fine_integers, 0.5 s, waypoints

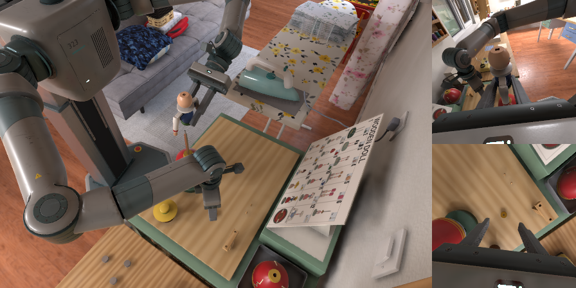R 653 -208 869, 1 2 -100, 51 -86 -1, 83. L 515 -79 1099, -15 -85 -50, -98 17 0, 38. Base. Camera 802 -530 1664, -24 56 -80, 92 40 1
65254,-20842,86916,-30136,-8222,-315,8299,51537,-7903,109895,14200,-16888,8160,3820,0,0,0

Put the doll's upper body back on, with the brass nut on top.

65893,-20160,82209,-30294,-8224,94,7099,51528,-9825,109227,14207,-16862,8231,2891,0,9,2
